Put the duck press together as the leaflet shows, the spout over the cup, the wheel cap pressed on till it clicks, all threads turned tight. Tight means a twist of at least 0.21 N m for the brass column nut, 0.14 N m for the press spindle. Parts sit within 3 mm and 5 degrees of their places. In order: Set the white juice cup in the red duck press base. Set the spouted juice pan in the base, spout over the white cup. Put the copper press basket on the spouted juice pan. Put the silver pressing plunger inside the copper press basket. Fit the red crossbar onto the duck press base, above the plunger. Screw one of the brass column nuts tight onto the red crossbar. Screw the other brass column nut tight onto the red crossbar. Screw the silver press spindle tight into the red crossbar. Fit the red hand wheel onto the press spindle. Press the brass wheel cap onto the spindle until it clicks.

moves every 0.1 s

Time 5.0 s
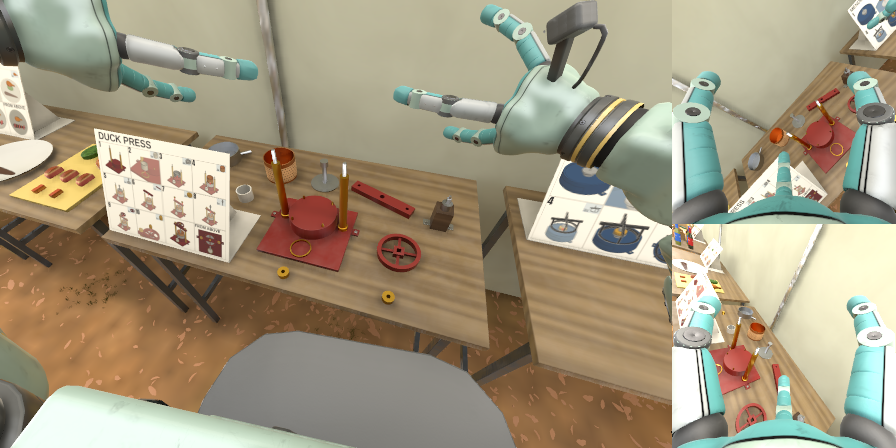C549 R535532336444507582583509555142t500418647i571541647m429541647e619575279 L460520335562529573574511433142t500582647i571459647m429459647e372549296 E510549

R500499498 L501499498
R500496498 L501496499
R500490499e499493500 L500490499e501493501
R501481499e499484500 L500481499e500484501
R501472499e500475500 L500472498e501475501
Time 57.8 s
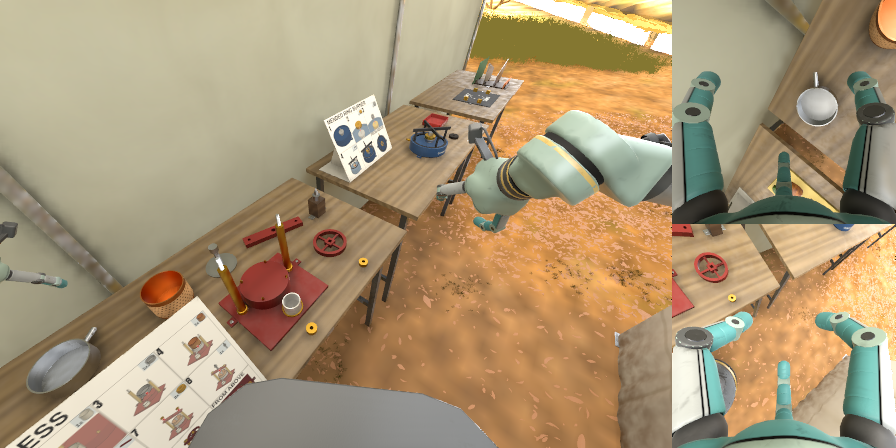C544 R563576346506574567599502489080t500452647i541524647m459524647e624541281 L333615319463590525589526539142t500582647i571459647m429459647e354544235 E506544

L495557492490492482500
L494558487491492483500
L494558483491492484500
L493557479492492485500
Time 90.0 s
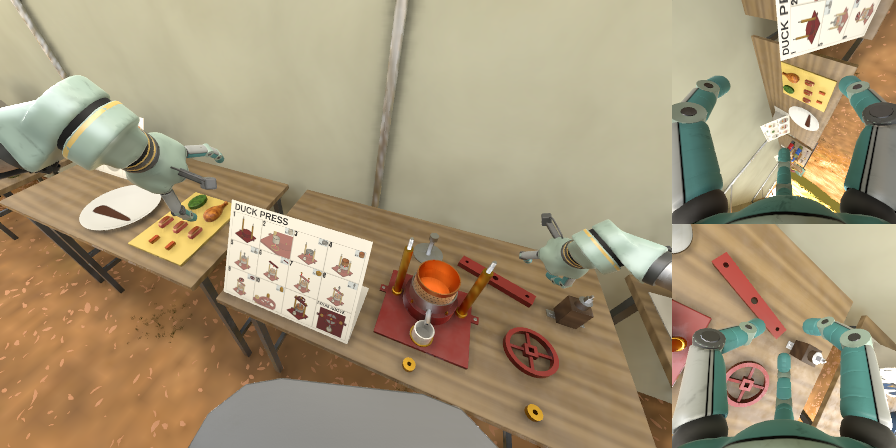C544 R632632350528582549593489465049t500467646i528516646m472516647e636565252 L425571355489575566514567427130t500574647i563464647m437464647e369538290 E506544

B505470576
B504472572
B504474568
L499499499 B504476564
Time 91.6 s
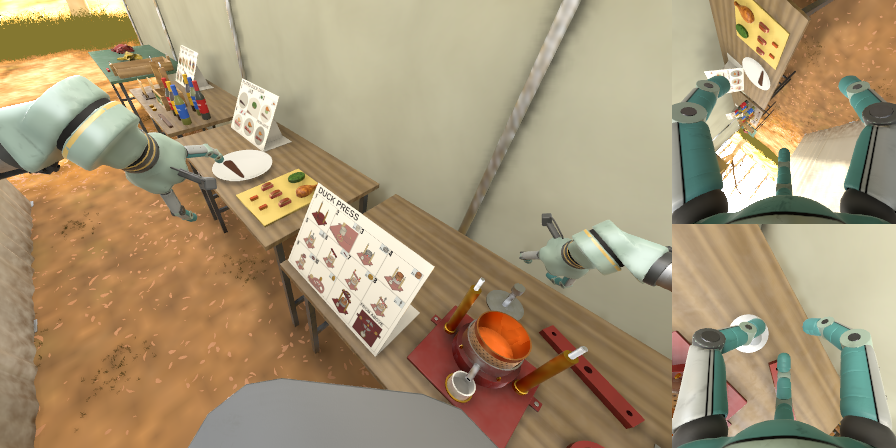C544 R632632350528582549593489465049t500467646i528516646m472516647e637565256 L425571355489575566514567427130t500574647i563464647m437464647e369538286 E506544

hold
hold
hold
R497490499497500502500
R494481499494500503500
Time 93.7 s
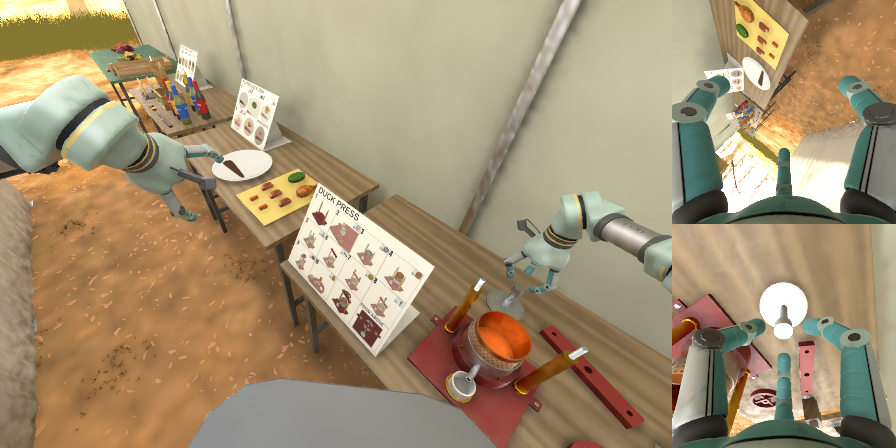C544 R627648349500600500595500470049t500467646i528516646m472516647e622569281 L425571355489575566514567427130t500574647i563464647m437464647e369537286 E506544

hold
R500503496
R500509493
R500516491
R500521492
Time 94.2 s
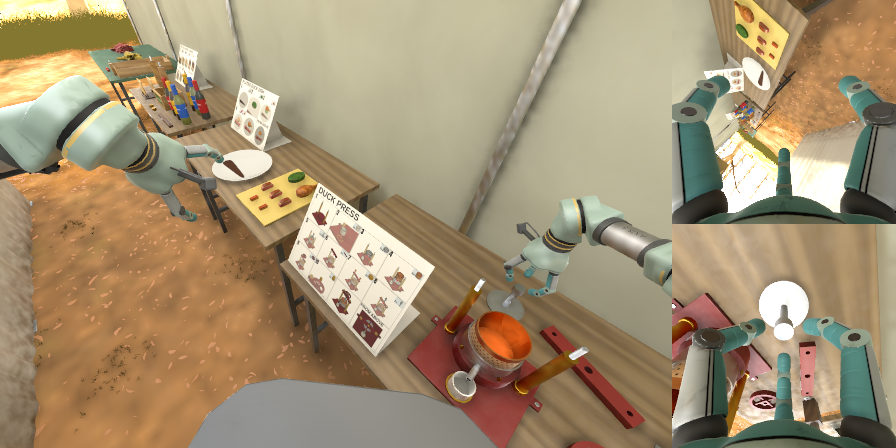C544 R627651348500600500595500470049t500467646i528516646m472516647e622570280 L425572355489575566514567427130t500574647i563464647m437464647e369537286 E506544

R500521495
R500518497
R499511498
hold
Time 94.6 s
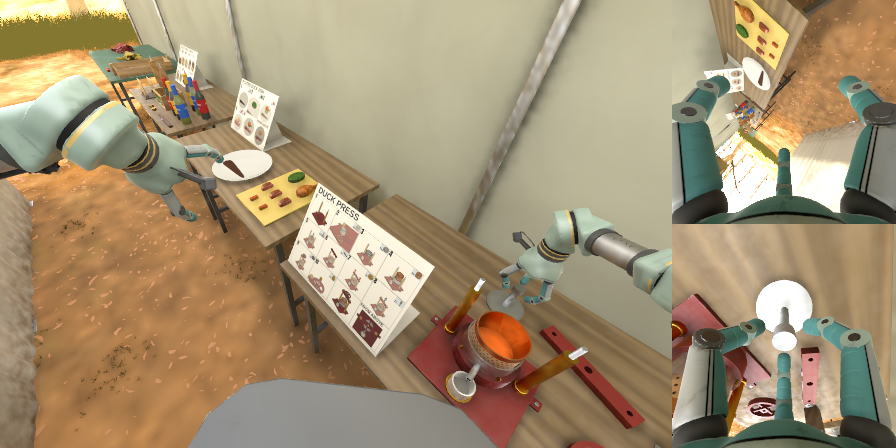C544 R627657347500600500595500470049t500467646i528516646m472516647e621574280 L425572355489575566514567427130t500574647i563464647m437464647e369537286 E506544

hold
Rt500504500i497498500m504498500
Rt500512500i490494500m510494500
Ri490494500m510494500
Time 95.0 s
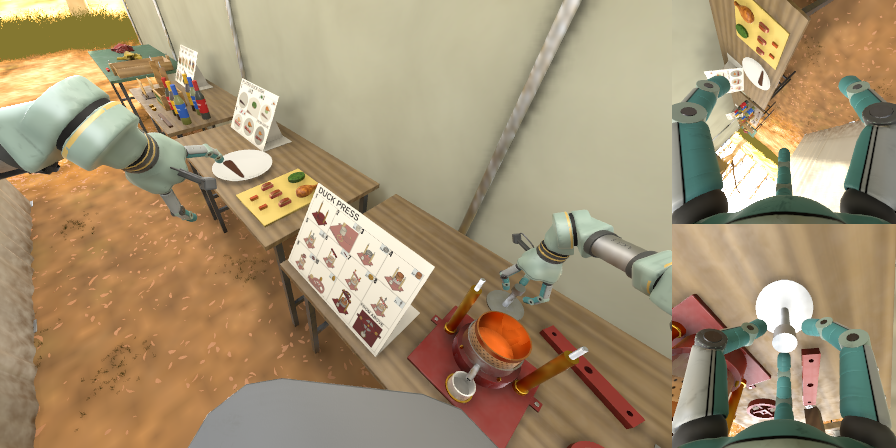C544 R627658347500600500595500470042t500472647i526515647m475514647e621574280 L425572355489575566514567427130t500574647i563464647m437464647e369537286 E506544

Rt500512500i490494500m511494500
Rt500502499i497498499m504498499
Rt500508497i490494495m510494495
Rt500514492i482489489m517490489
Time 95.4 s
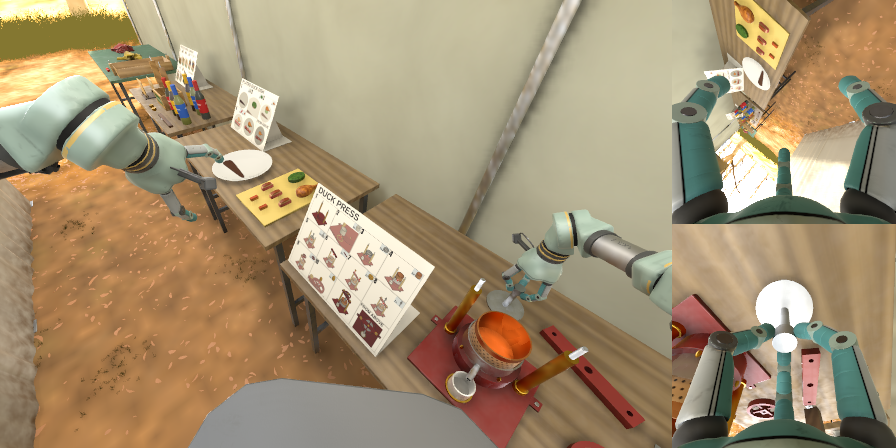C544 R627658347500600500595500470024t500480646i518511646m483510646e621574280 L425572355489575566514567427130t500574647i563464647m437464647e369537286 E506544

Rt500513494i483490491m516491491
Ri485491492m514492492
hold
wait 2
R499487499
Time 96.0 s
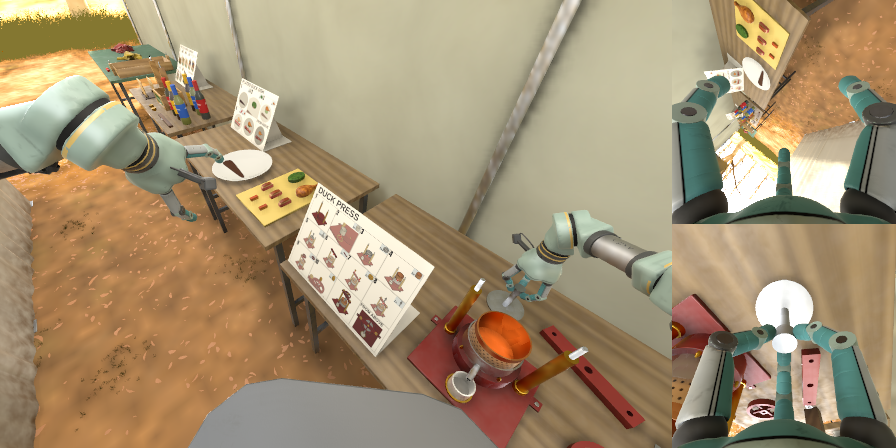C544 R627658347500600500595500470022t500481646i517510646m484509645e621574280 L425572355489575566514567427130t500574647i563464647m437464647e369537286 E506544

R499476499
R497460497t500513494i484490491m515491492
R494447493500499500500t500515493i482488489m517490490
R489439488500498500500t500516492i480487488m519489488
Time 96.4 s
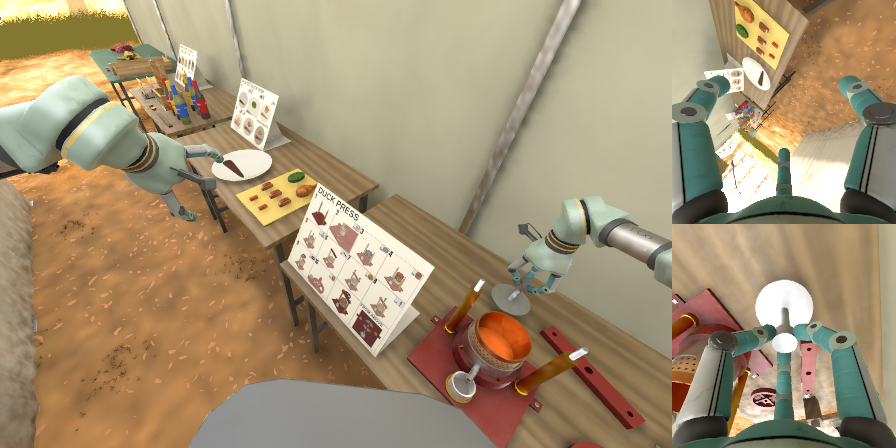C544 R626646346500600500596500471022t500481646i517510646m484509645e624568277 L425572355489575566514567427130t500574647i563464647m437464647e369537285 E506544

R486436484500497500500t500517491i478486486m520488487
R483437481500497500500
R482438479499497500500i479487487
R480439477499497500500
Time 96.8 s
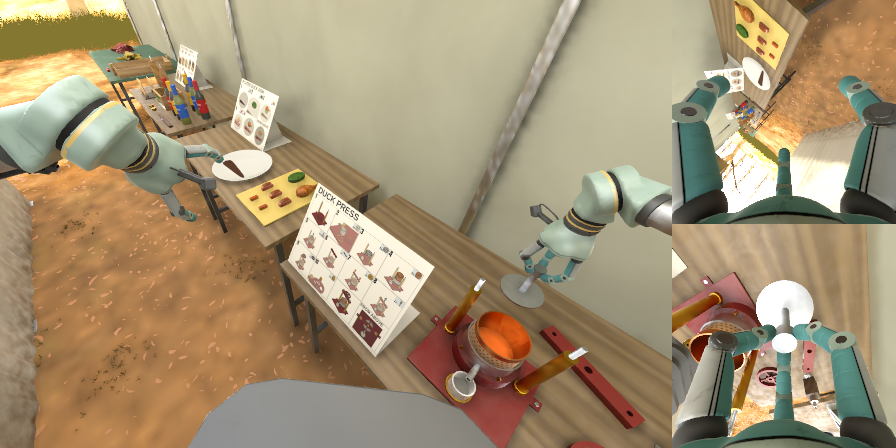C544 R620625340500600500597500474022t500481645i517510646m484509645e630557271 L425571355489575566514567427130t500574647i563464647m437464647e369537286 E506544

R478442475499496500500
R472451469500496500500
R466463462500496500500
R461481456500496500500
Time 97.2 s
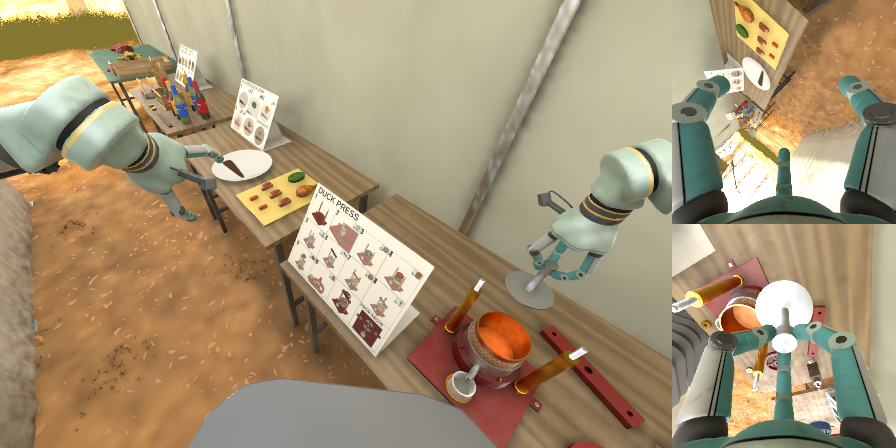C544 R611610329501600501598500479022t500481645i517510646m484509645e635549263 L425572355489575566514567427130t500574647i563464647m437464647e369537286 E506544

R459497453499496500500
R460508455
R464512459499497501500
R471511468
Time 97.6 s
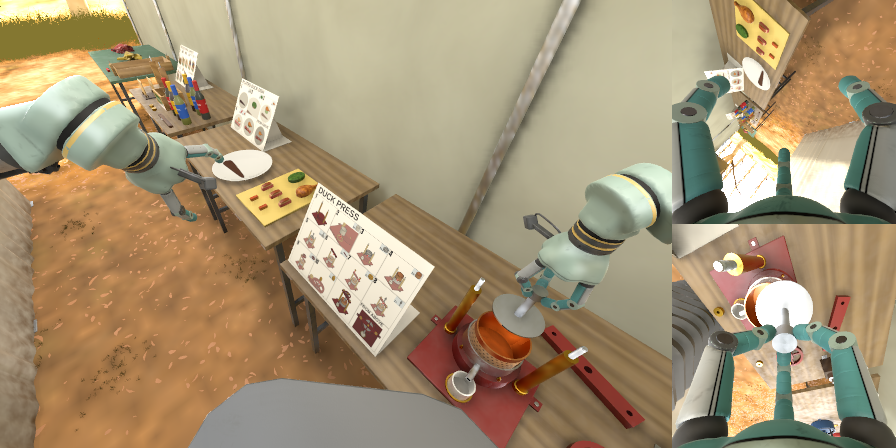C544 R598613315501600500598499483022t500481645i517510646m484509645e637551257 L425572355489575566514567427130t500574647i563464647m437464647e369537286 E506544

R478508476i479486487m520489488
R487503485500499500500
hold
hold
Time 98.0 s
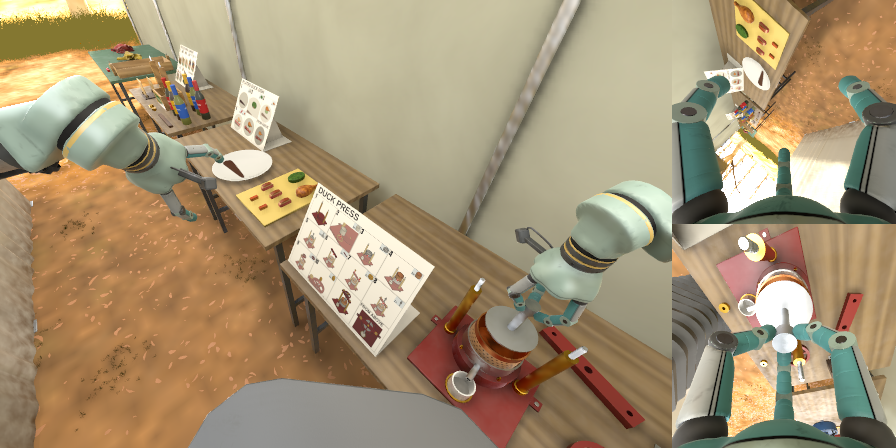C544 R593615310501600500599500484022t500481645i517510646m485509645e638552256 L425572355489575566514567427130t500574647i563464647m437464647e369537286 E506544

hold
R499497499
hold
hold
hold
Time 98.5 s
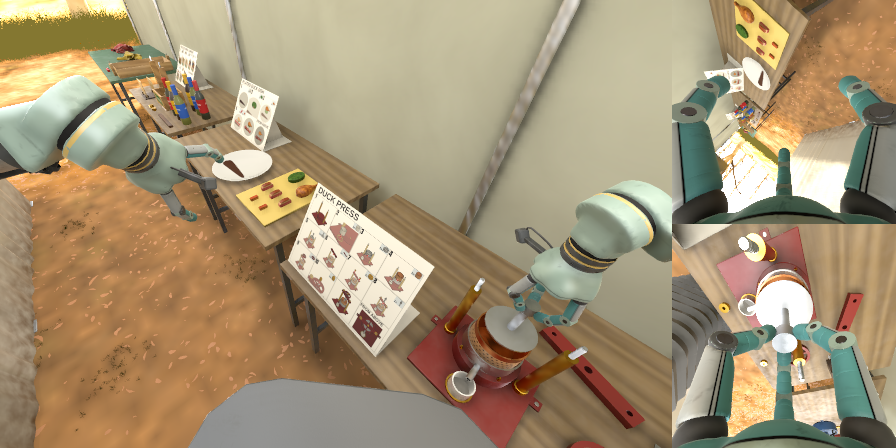C544 R593615310500600500599500484022t500481645i517510646m485509645e638552256 L425572355489575566514567427130t500574647i563464647m437464647e369537286 E506544

hold
R499504498501500501500
R499511497
R499515497i479485486
R499514497501500500500
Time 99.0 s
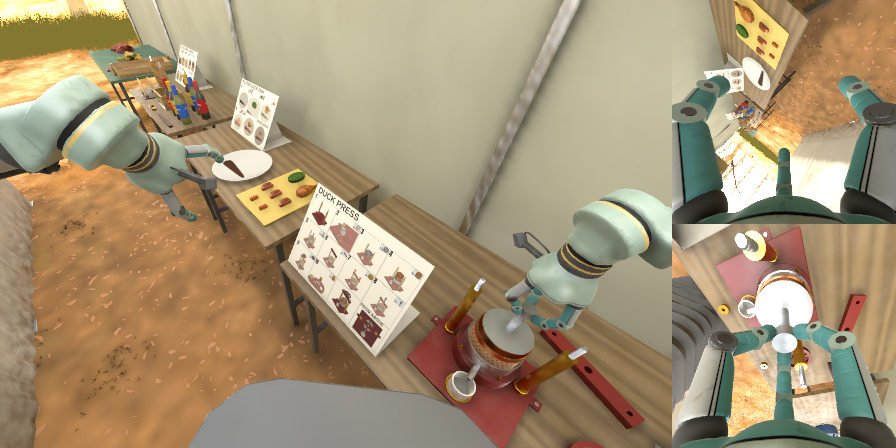C544 R593619310499600500599501484022t500481645i517510646m485509645e638554255 L425572355489575566514567427130t500574647i563464647m437464647e369537286 E506544

R499511498
R499509498501500500500
hold
hold
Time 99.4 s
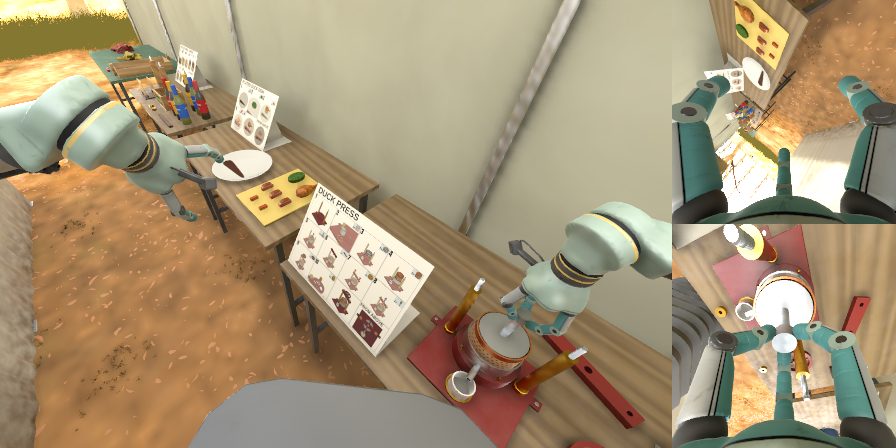C544 R593623310499600501599501484022t500481645i517510646m485509645e638556255 L425572355489575566514567427130t500574647i563464647m437464647e369537286 E506544

hold
hold
R500506499
R500515499
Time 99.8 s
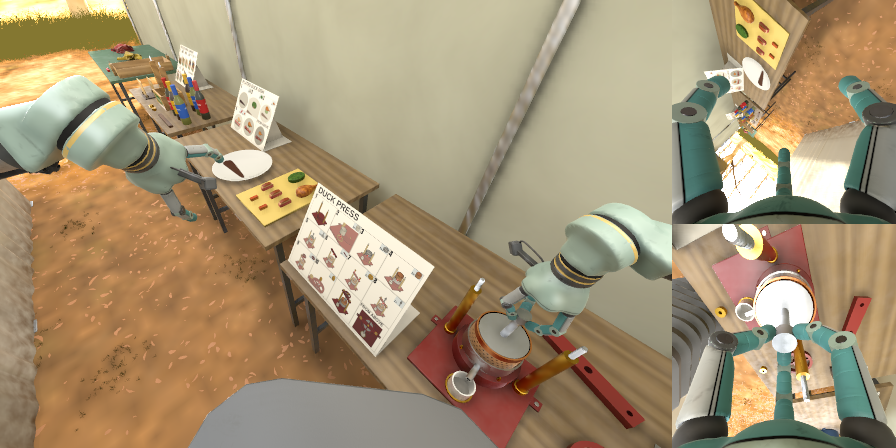C544 R593624310499600501599501484022t500481645i517510646m485509645e638556255 L425572355489575566514567427130t500574647i563464647m437464647e369537286 E506544

R500525499
R499529498
R499531498
R499531498
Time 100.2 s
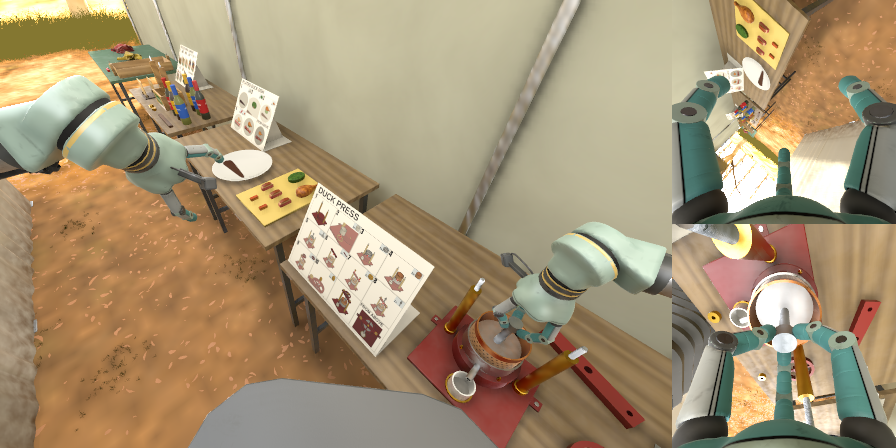C544 R593634310499600501599501484022t500481645i517510646m485509645e637560256 L425572355489575566514567427130t500574647i563464647m437464647e369537286 E506544

R500525498501500500500
R500520499t500513494i484488491m515491492
R500510499t500505498i494496497m505497497
Rt500499500i501500500m499500500
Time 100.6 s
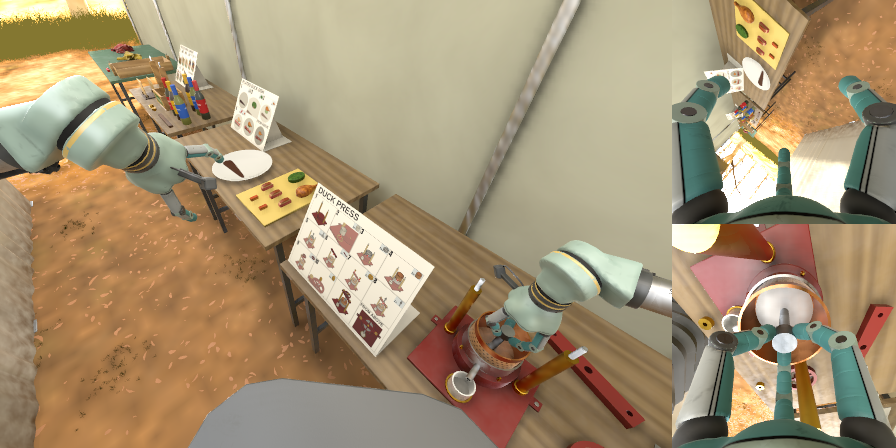C544 R593642310499600502599501484022t500481646i518510646m484509645e637564256 L425572355489575566514567427130t500574647i563464647m437464647e369537286 E506544

Rt500498500i502501500m498501500
Rt500497500i502501500m497501500
Rt500496500i503502500m497502500
Rt500491500i508504500m492505500
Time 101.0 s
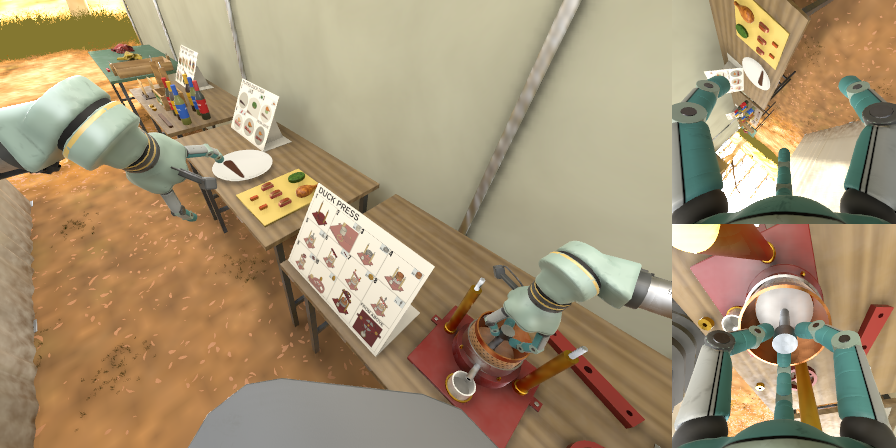C544 R593643310499600502599501484029t500478646i520511646m482511645e637564256 L425572355489575566514567427130t500574647i563464647m437464647e369538286 E506544

Rt500492501i506504501m492505501
hold
R500496499
R500487499t500499500
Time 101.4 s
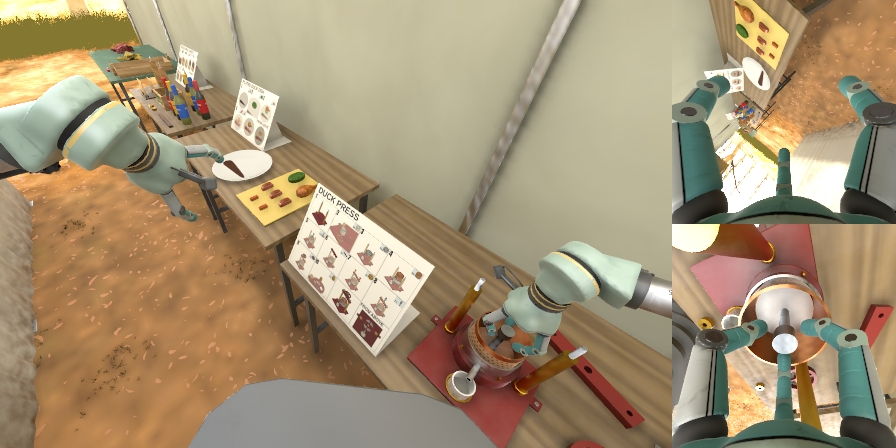C544 R593642310499600502599501484044t500470647i526515647m474515646e637564256 L425572355489575566514567427130t500574647i563464647m437464647e369538286 E506544

R500475499t500496500i503502500m496502500
R502460498501499499500t500488500i511506500m489506500
R506448497503498497500t500480500i517510500m482510500
R513441496508496494500t500481500i517510500m483510500
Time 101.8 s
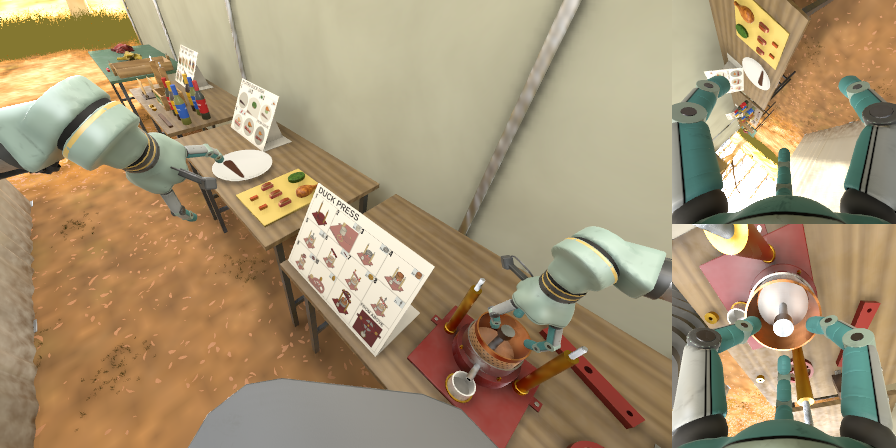C544 R594631309500600503599500485065t500459647i535520647m465520647e638559254 L425572355489575566514567427130t500574647i563464647m437464647e369537286 E506544

R521439496512494491500t500487500
R528441494515492488500
R532446494516492486500
R536459493515492485500
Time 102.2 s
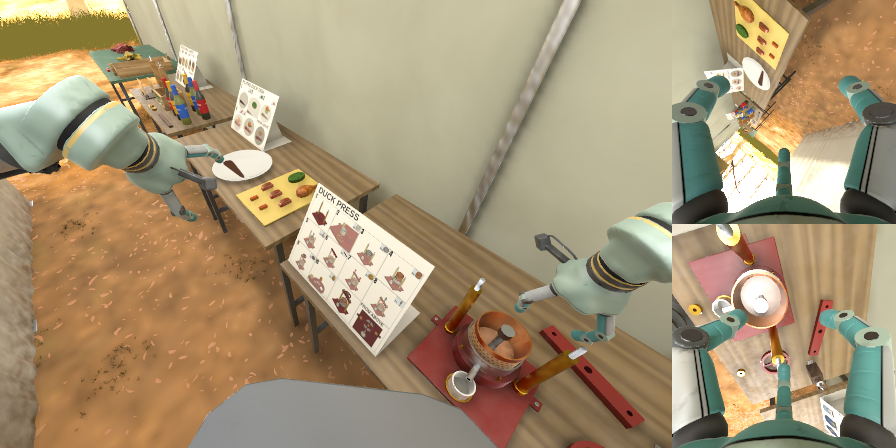C544 R603611309512597520599489492091t500446647i546527647m454527646e642552243 L425572355489575566514567427130t500574647i563464647m437464647e369538286 E506544

R539474493514493484500m499500500
R545495493511493484500
R549511493508494485500
R550528494501493491500
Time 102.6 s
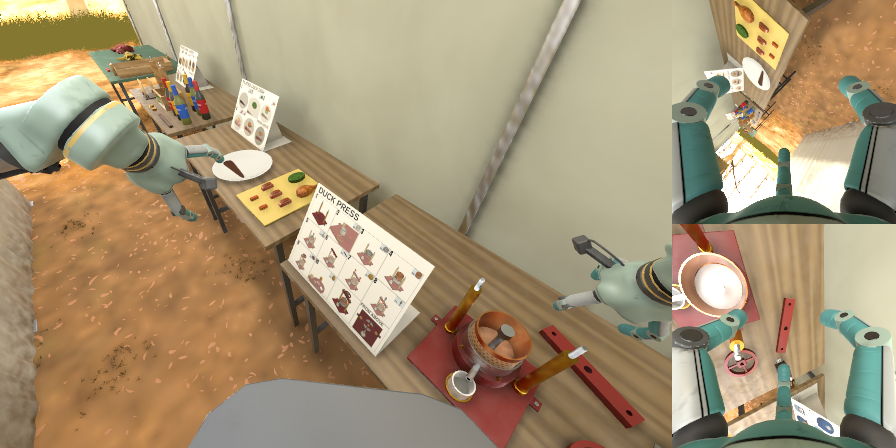C544 R618607307527590535596472498091t500446647i546527647m453527646e644551230 L425572355489575566514567427130t500574647i563464647m437464647e369538286 E506544

R549539494495493497500
R546547495489492503500
R543550495486492506500
R542551496485492508500
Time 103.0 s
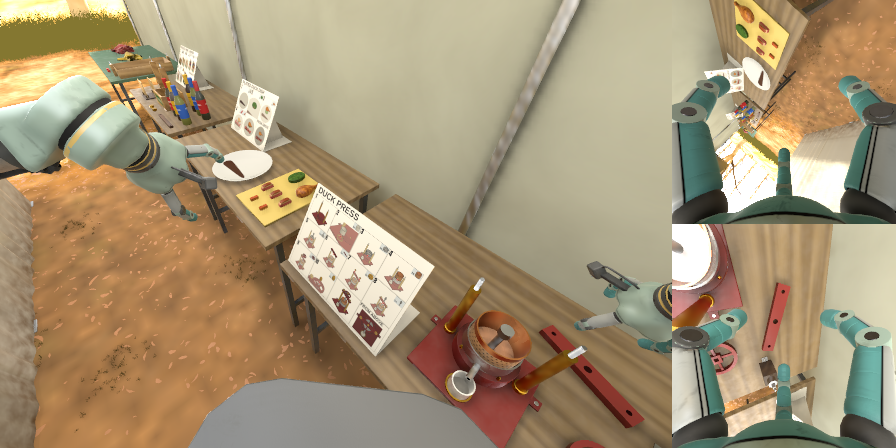C544 R634622305524593528596473509091t500446647i546527647m453527646e644553224 L425572356489575566514567427130t500574647i563464647m437464647e369538287 E506544

R541551496485492509500
R541551496486491510500
R541551496486491510500
R540552496487491510500e496513541
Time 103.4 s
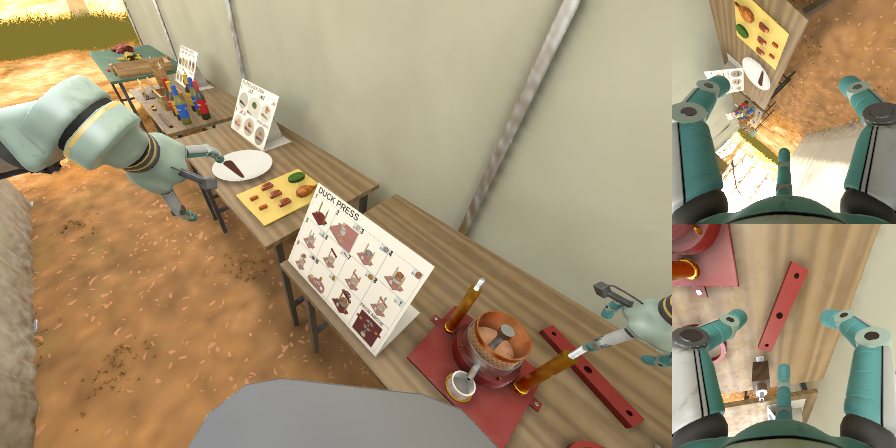C544 R648640304510599513597487523091t500446647i546527647m453527646e643556230 L425572356489575566514567427130t500574647i563464647m437464647e369538286 E506544

R538552497488492509500e492516545
R529552498491494507500
R519550498494496504500
R508543498
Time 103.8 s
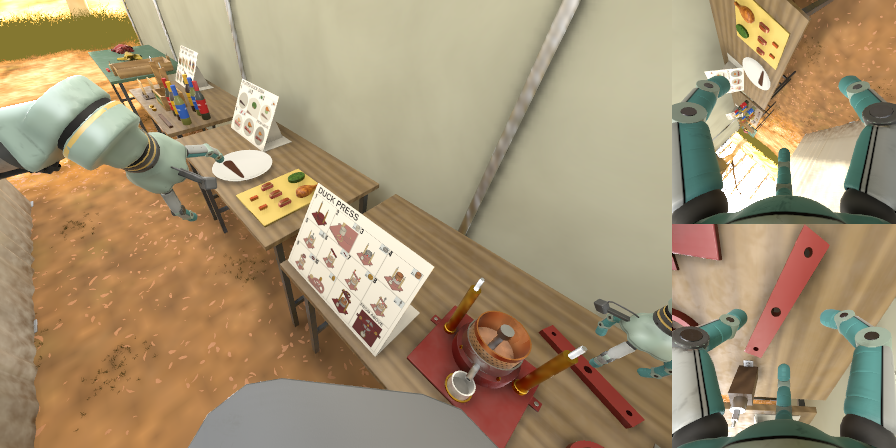C544 R659659303500600501595500531091t500446647i546527647m453527646e640563245 L425572355489575566514567427130t500574647i563464647m437464647e369538286 E506544

R503532498
R500517498
hold
hold
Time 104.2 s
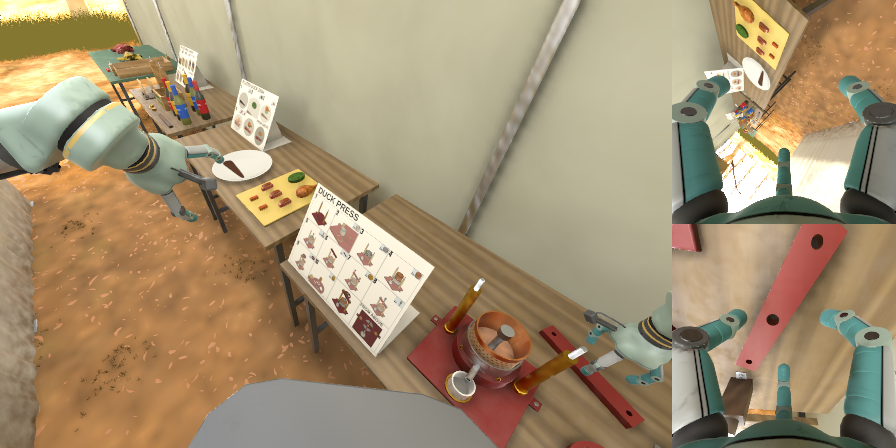C544 R660668302500600500595500532091t500446647i546527647m453527646e639568249 L425572355489575566514567427130t500574647i563464647m437464647e369538286 E506544

hold
hold
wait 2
R499507500
R500516500
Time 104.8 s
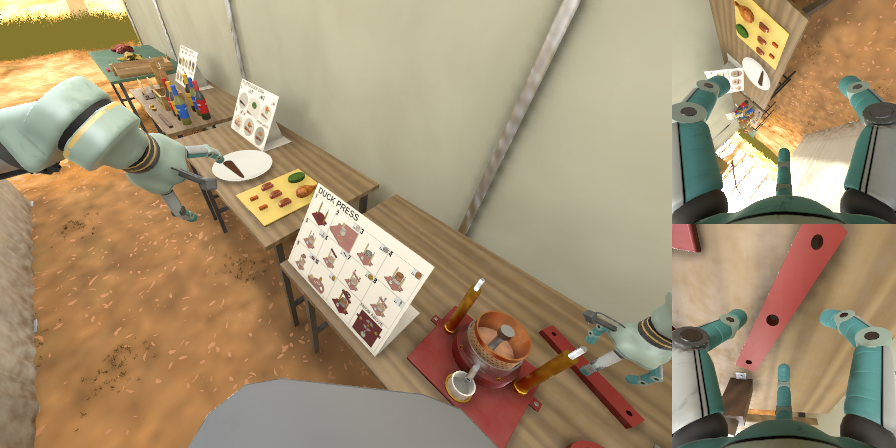C544 R660668302500600500595500532091t500446647i546527647m453527646e639568249 L425572355489575566514567427130t500574647i563464647m437464647e369538286 E506544

R499524499500499500500
R500524499
R499517499
hold
